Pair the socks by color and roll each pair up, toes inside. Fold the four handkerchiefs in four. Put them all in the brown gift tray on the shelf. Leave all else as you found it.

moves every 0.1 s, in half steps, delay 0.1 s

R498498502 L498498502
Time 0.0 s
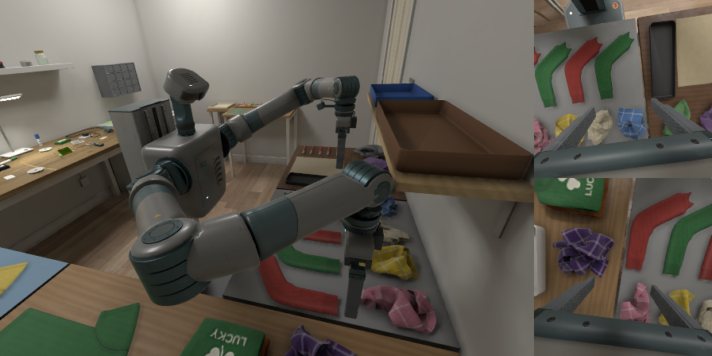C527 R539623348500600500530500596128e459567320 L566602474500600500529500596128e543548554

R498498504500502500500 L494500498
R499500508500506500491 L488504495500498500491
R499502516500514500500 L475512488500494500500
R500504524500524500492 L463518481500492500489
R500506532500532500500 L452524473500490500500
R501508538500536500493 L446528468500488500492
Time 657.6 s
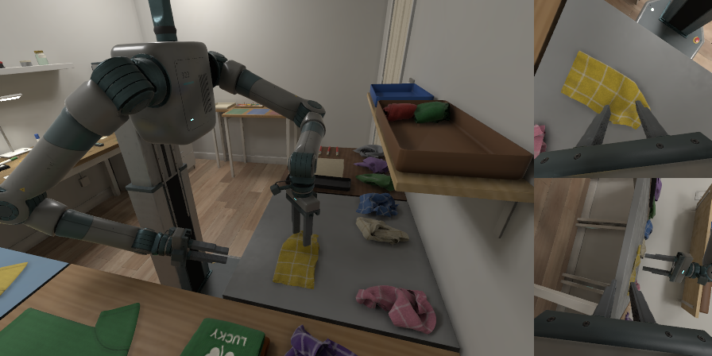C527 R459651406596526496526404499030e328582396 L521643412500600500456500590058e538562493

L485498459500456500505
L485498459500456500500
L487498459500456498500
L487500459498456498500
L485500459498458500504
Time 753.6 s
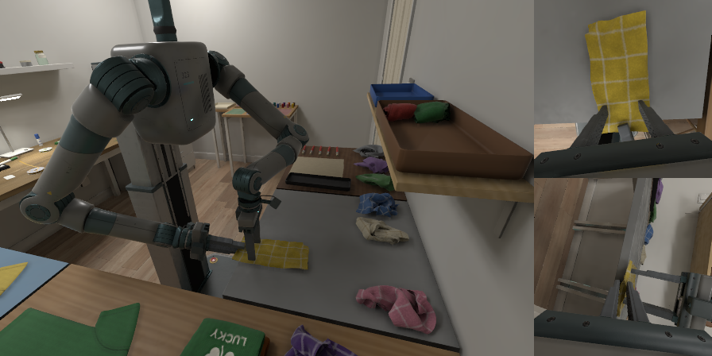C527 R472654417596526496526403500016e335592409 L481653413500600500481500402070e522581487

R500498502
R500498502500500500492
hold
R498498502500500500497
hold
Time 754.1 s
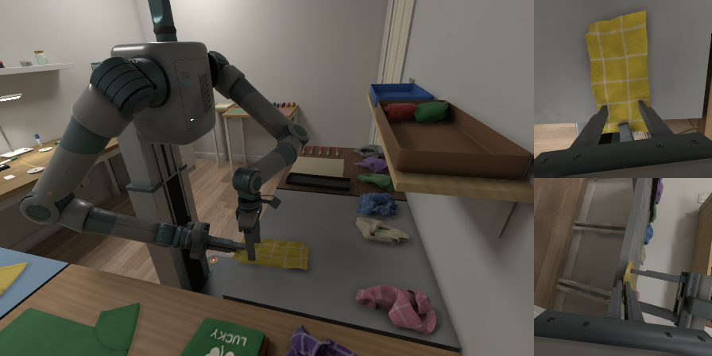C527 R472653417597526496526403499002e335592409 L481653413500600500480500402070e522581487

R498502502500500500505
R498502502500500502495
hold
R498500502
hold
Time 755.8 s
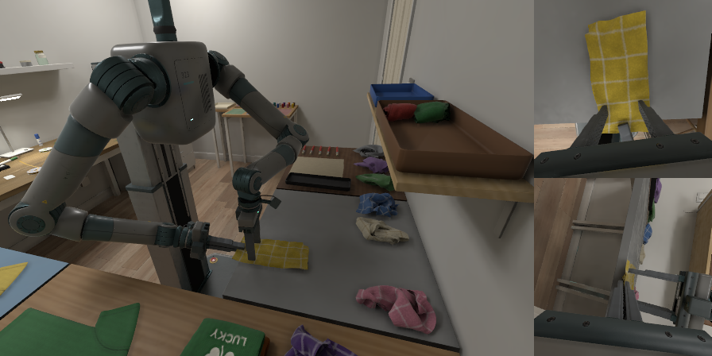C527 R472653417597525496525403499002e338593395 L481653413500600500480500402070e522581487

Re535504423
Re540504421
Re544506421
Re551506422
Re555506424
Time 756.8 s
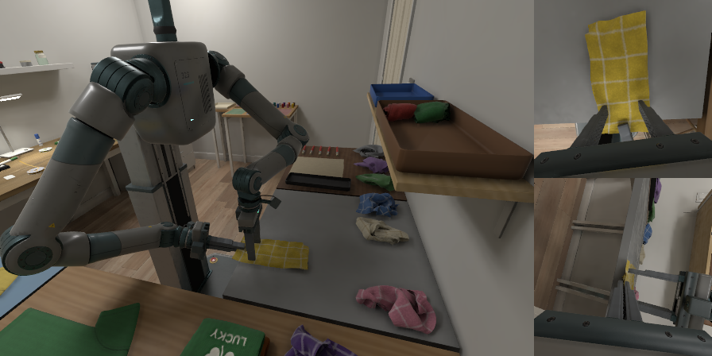C527 R472653417597525496525403499002e361595361 L481653413500600500480500402070e522581487

Re569504449
Re569504453
Re571504457
Re571502461
Re572502465
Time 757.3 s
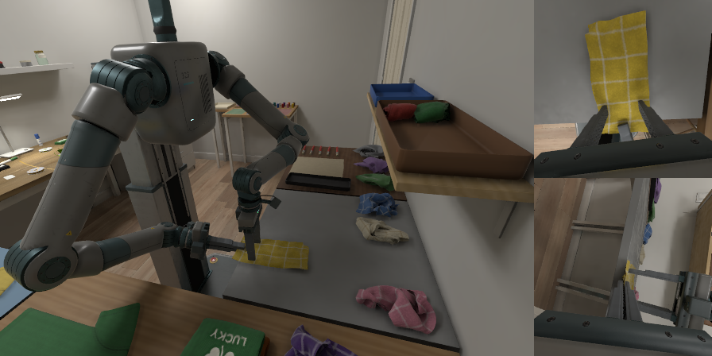C527 R472653417597525496525403499002e376596351 L481653413500600500480500402070e522581487

Re572502469
Re574504473
Re574502475
Re577502478
Re565502483 L498496502
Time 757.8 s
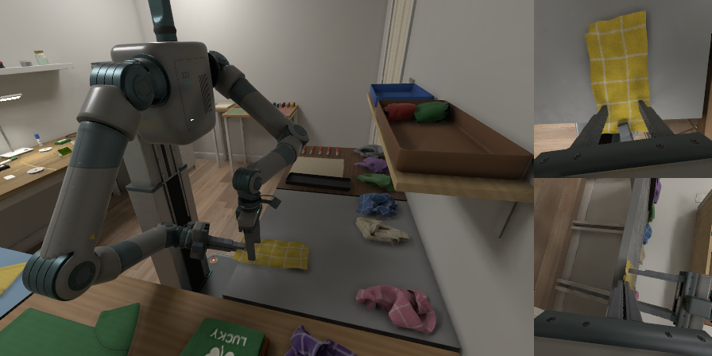C527 R472653417597525496525403499002e392597346 L481653413500600500480500402070e522581487

Re547500489 L498486502
L503468508
L509448517
L522440532
L534442550
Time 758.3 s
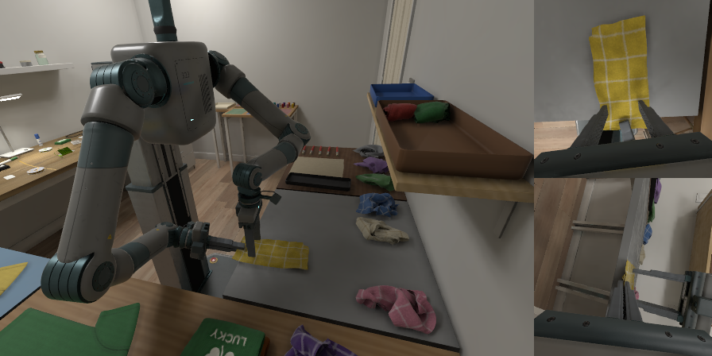C527 R472653417597525496525403499002e398597345 L482647415500600500481500402070e526578489

L542446561
L545452569
L547454571
L549456571
R498498500498498502500 L553460570
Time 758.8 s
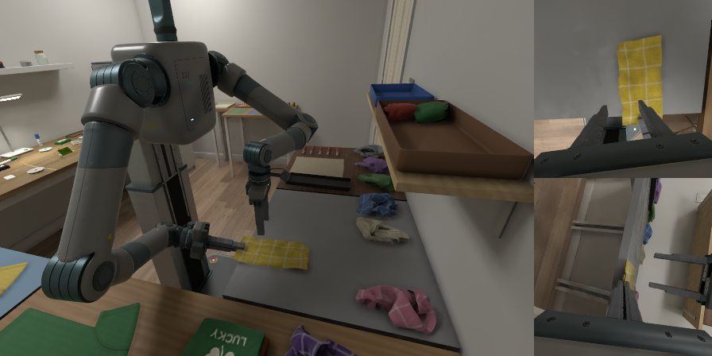C527 R472653417597525496525403499002e398597345 L491637427500600499481499402070e534573500

R500492500498496502500 L557466570
R504480500498492504500 L561474570
R510464499500486504500 L565478568e532464584
R516452497500482506500 L565480566
R522448496500482506500 L563482564
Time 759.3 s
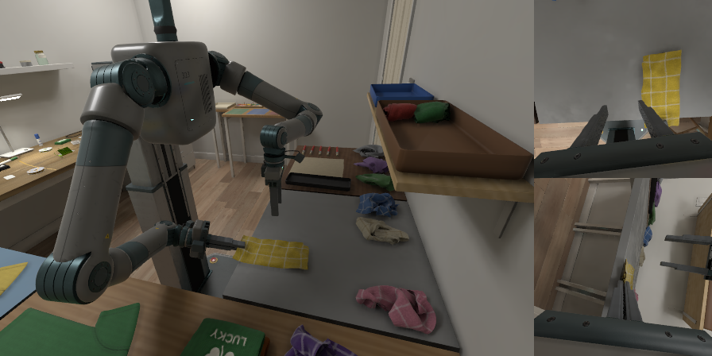C527 R473650416596528500528404501002e398594341 L504630442500600499481499402070e541567518

R526450494501482508500e522448448 L552484554
R530452494499482510500e527446452 L539488541
R533456492499484510500 L522492525
R537460491499486512500
R540466493499490512500e548456465
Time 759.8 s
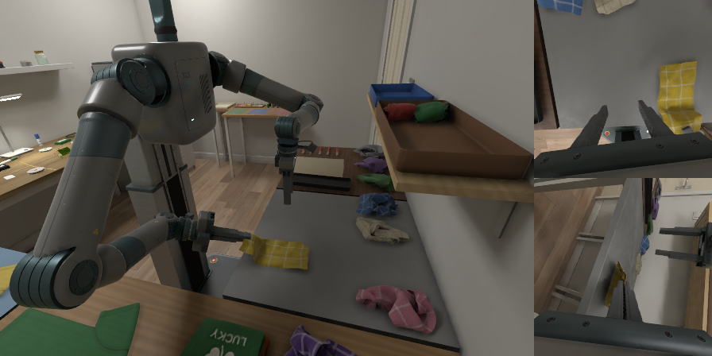C527 R480639414593535514535406505002e404581328 L515627453500600499481499402070e545561532

R540472493497494514500e582460468
R539478491497496516500e606458474
R543482489495498518500e623452475
R547484489495500520500e625446481
R549488488496502522500e622446489
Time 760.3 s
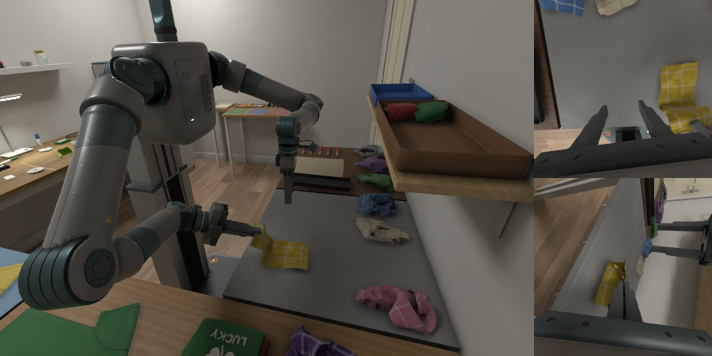C527 R489633412587546517545411508002e425571322 L515627453500600500481500402070e545561532

R549492488496504524500e610446496
R549500486494508529500e600452501
R547504489494510530500e593458507
R547510489496512530500e585464514
R545512489496514530500e581464516
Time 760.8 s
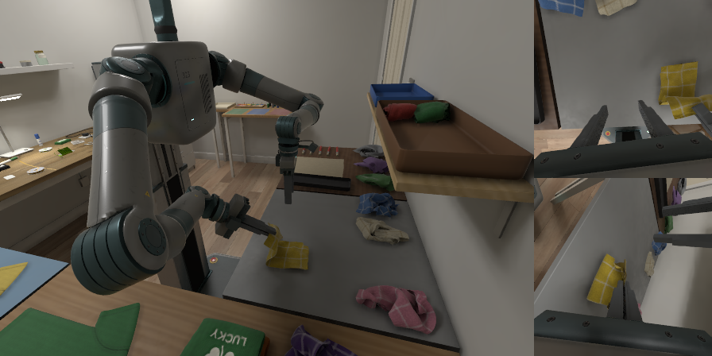C527 R501633409577563511562422509002e447561323 L515627453500600500481500402070e545561532

R543514489496516530500e582464518
R539514491496516530500e586458522
R535518491498516530500e580458524
R532520494500516530500e572458523
R528524494500516532500e570454525
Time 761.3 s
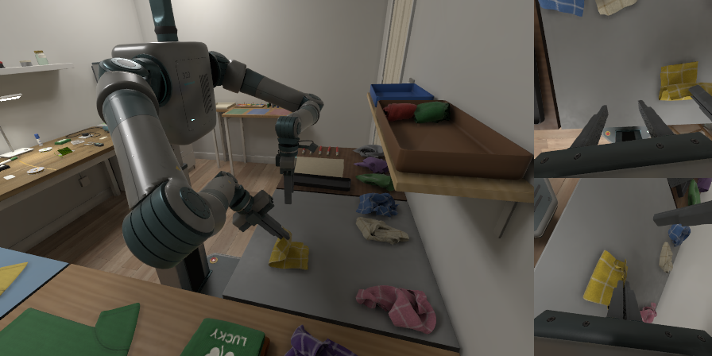C527 R509636407563577503577437503002e461554326 L515627453500600500481500402070e545561532

R524524496500516530500e572452529
R524526494500516530500e566452527
R522526494500516530500
R520526495502514532500
R516526497502514532500
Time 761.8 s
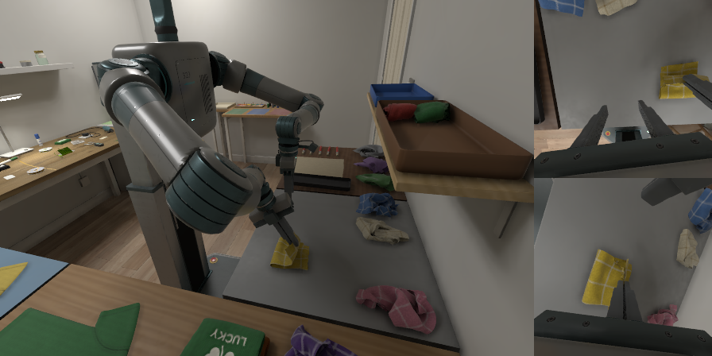C527 R516643405542591496590458491002e477543333 L515627453500600500481500402070e545561532

R512526497504512532500
R508528499506510532500e551458534
R508526499506510530500e565432543
R508522499504508528500e576422559
R506516500504508522500e564430554
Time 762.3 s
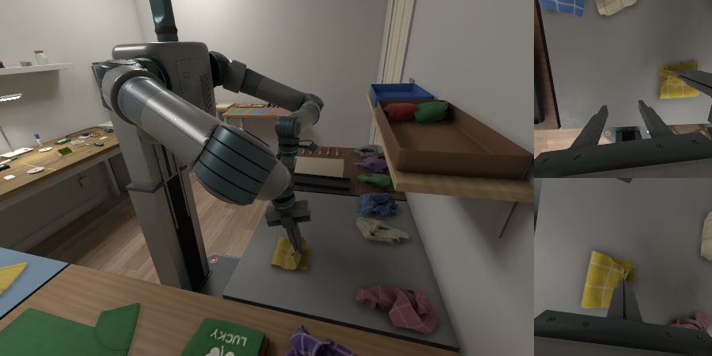C527 R519650404519598497597481482002e489533341 L515627453500600500481500402070e545561532

R502512500501506516500e547448543
Re528472528
hold
R498500500500500500500
hold
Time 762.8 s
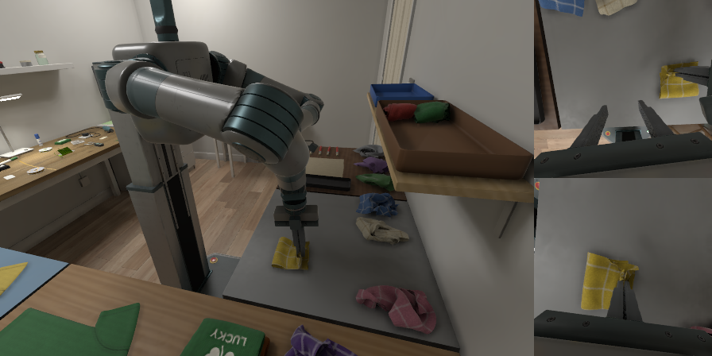C527 R520651404510599497597490479002e495526347 L515627453500600500481500402070e545561532

hold
hold
hold
R502498500500500500510
R504498498500500500514
R508496497e511484511
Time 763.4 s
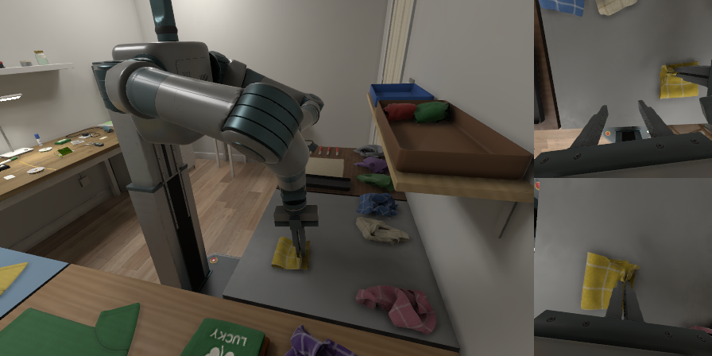C527 R520652404510599498597490479012e495526347 L515627453500600500481500402070e545561532

R510496497500500500511e515480517
R514494499e518480521
R514494497500500500508e515480519
R516492499e518478523
R514490497e518474523
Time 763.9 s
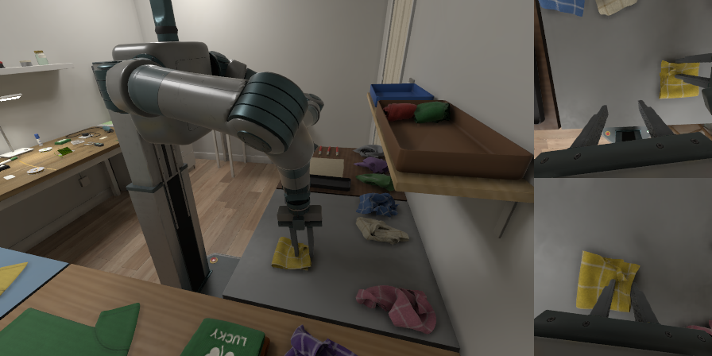C527 R523651403510599498597490479035e498521350 L515627453500600500481500402070e545561532

R514486497e518470523
R514478497e516466523
R510472499e514462521
R506464500e509456515
R500458500e505452510
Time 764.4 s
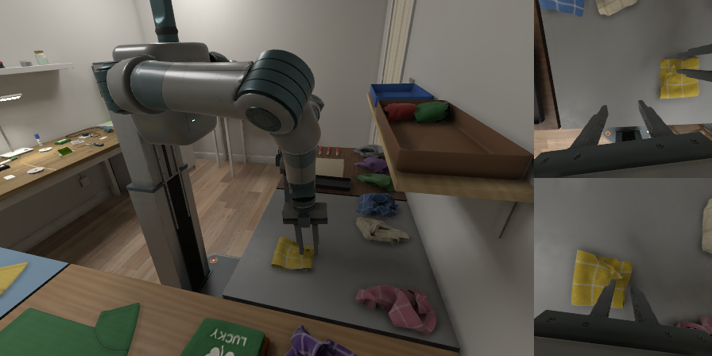C527 R526648403510599498597490479035e500515354 L515627453500600500481500402070e545561532

R498454500
R496462500
R496472500
R498484500
hold
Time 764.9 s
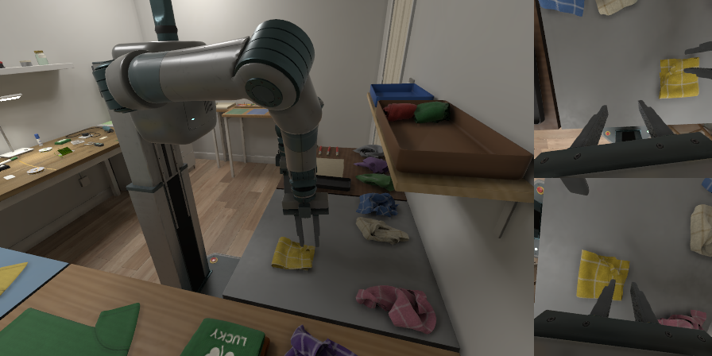C527 R526639402510599498597490479035e500505354 L515627453500600500481500402070e545561532

R496496500
hold
hold
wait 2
R494496500500498496500 L500500500
R490492499497494492500 L502500498500502500495
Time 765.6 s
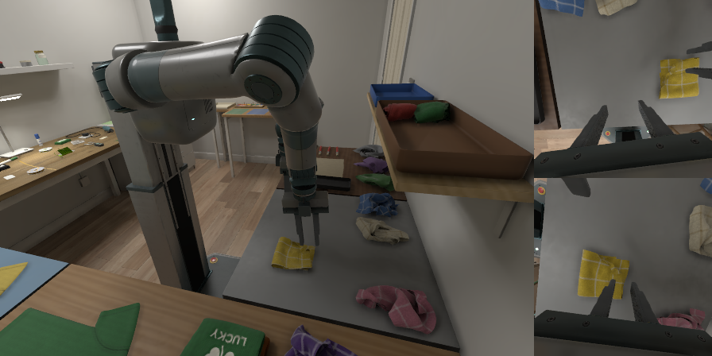C527 R526639402510599498597489479035e500505354 L515627453500600500481500402070e545561532

R480486497497490484500 L504500494500506500500
R472480496496486478503 L505500492500510500495
R464476497496482472500 L507502489500512500500
R462474497496480470500 L509502487500512500496
R462476499498480468500 L511502487500512500500
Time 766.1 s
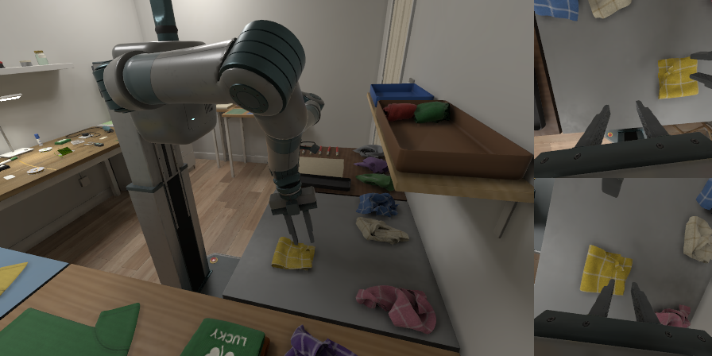C527 R520635401527596497596473491038e494508345 L517628451500600500474500403056e545560531

R462480501500482468500 L511502487500512500496
R462484503500482466500 L511502487500512500500
R462488505502482466500 L511502487500514500495
R460490505502482466500 L509502489500514500500
R460492507502482466503 L509502489500514500496
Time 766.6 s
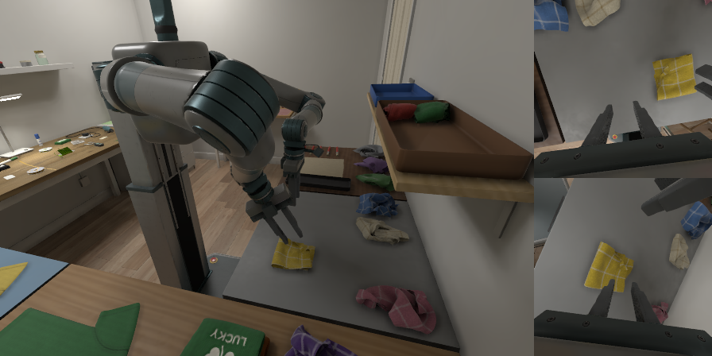C527 R512631401550586503586450503038e482520333 L520628448499600500464500407047e546559528

R458492507502482466500 L511502487500512498500
R459492509504484466500e420580452 L511502487498512498496
R455494509504484466500e404588453 L511502487498512500500
R451498512506486466500e395592455 L511502489500512500495
R447498512505488464500e393588464 L511500489500512500500
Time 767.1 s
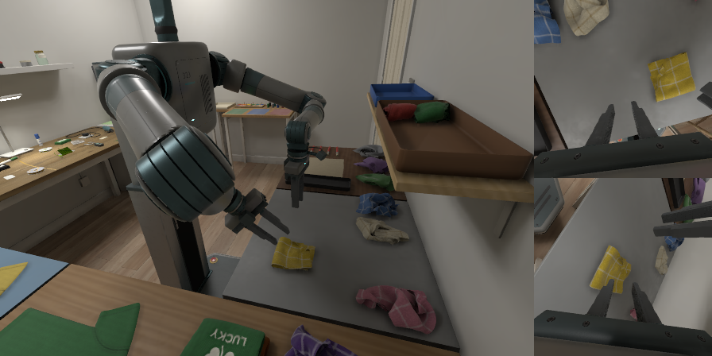C527 R503630403568573511572431511041e469535325 L522629445499600500456500410034e546558527

R443502514507488463503e392584472 L509502489500514500496
R441502516507490463500e388580478 L509504485500514500500
R441506518508490465500e385576484 L505506480500514500496
R435510519506494468500e383578494 L500510470500514500500
R431516521506500470500e388584506 L493512460500514500497
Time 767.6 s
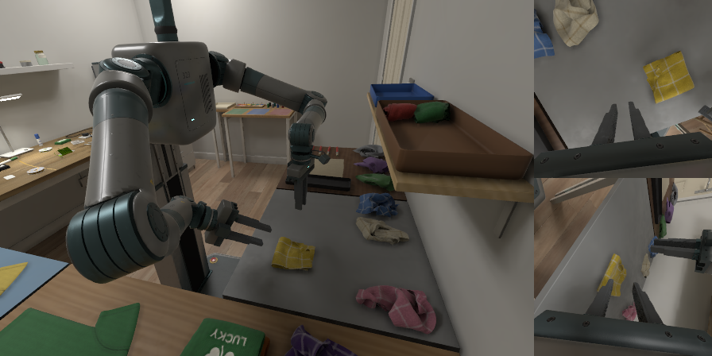C527 R489632406584550521548413512044e440557319 L524631440499600500446500416026e546557522

R427520523506504473500e391586518 L488516451498516500500
R426526525506508477503e398586527 L484518445498516498496
R426532525505512480500e403588539 L484520443498516498500
R428538527503516482500e411590550 L484520443500516498496
R434546527501522484500e430594563 L484520443500516500500
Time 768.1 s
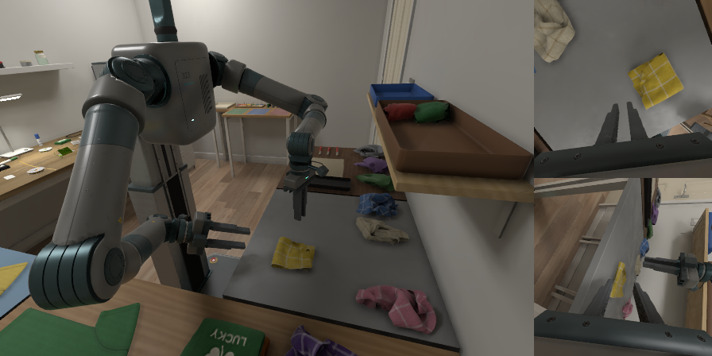C527 R473638411593533516533406506047e417577326 L521635428500600500436500423015e544559510

R440552524501526488500e453594574 L484520443500516500497
R449558522501526492500 L484520443498516500500
R459560519500524494500 L484520443498516500497
R471550514500518496500 L484518443498516500500
R481536511500512498500 L484518443500516498500
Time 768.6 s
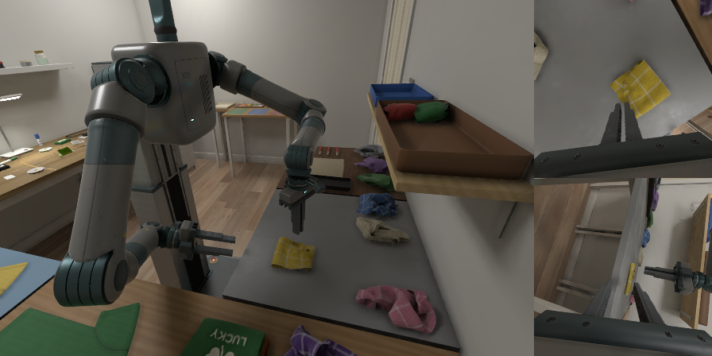C527 R463651415597526499526403500047e409595341 L518640415499600500427500431008e539561496

L484518445500516498500
R496508502 L484520449498514498500
L487522463498510500500
L492526476498506500503
L495528490500504500503
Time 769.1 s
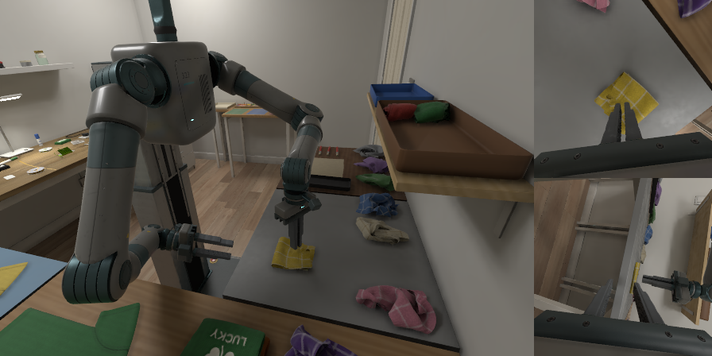C527 R462654415597526497526403499047e408598344 L515645405500600500421500439011e534563486

L496530496500502500495
L498528500
L498526502
L500520502
L498514502
